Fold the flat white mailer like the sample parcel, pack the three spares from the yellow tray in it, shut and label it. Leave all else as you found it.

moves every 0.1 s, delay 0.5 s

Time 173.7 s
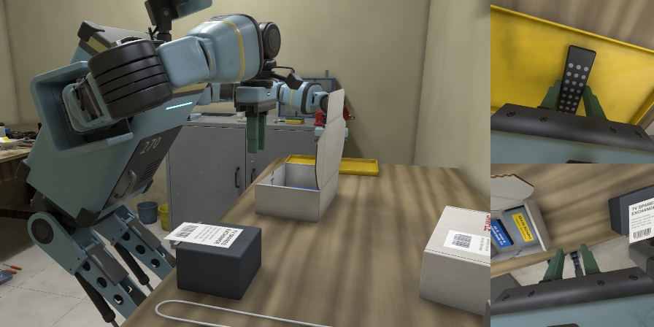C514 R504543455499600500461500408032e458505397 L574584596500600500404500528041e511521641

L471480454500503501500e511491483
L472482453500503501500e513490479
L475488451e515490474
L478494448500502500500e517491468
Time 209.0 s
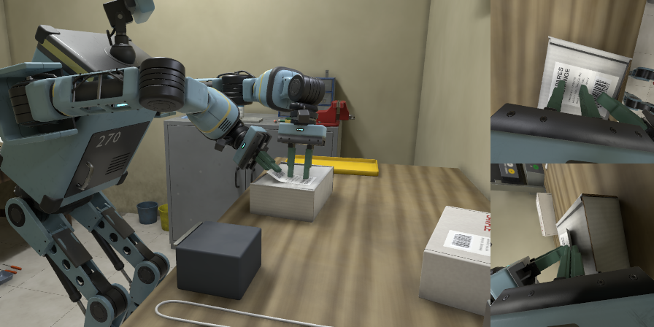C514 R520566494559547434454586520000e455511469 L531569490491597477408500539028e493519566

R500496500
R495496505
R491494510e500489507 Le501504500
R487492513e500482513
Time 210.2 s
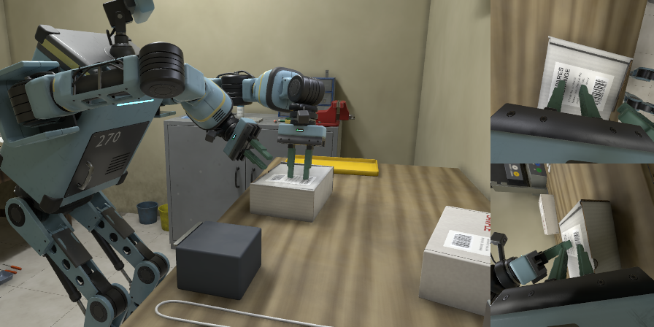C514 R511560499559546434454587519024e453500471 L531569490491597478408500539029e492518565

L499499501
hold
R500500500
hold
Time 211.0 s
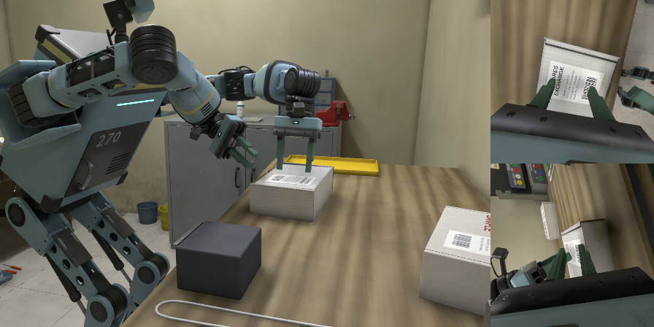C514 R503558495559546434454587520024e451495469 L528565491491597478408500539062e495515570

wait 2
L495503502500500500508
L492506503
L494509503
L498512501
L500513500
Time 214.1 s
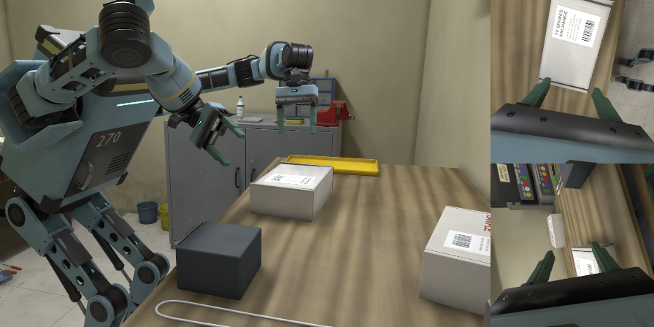C514 R492548481559546434454587519070e441486453 L535546530499597474408509538079e503506612

hold
hold
hold
hold
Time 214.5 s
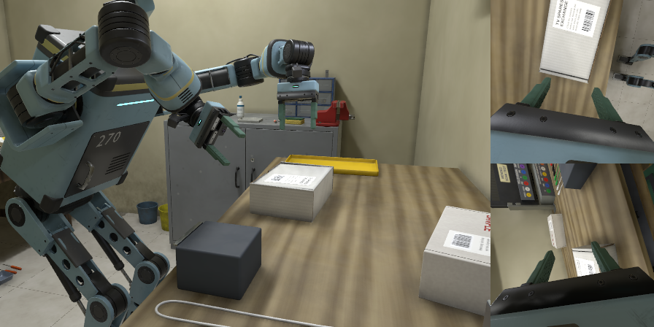C514 R492548481559546434454587520070e441486453 L536545533499597474408509539079e502506615

hold
hold
hold
hold
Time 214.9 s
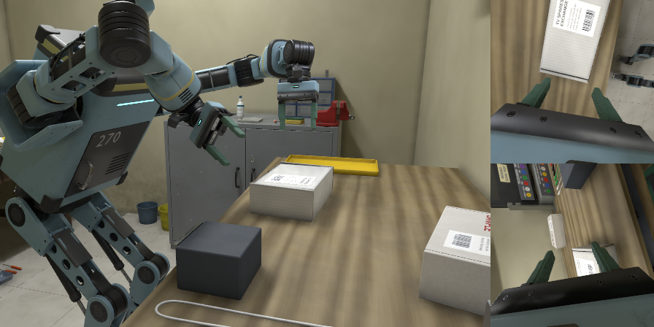C514 R492548481559546434454587520070e441486453 L536545533498597475408509539079e502506615

hold
hold
hold
hold
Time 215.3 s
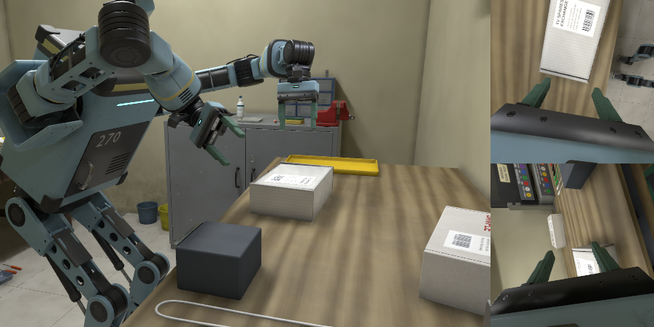C514 R492548481559546434454587520070e441486453 L536545533498597475408509539079e502506615

done
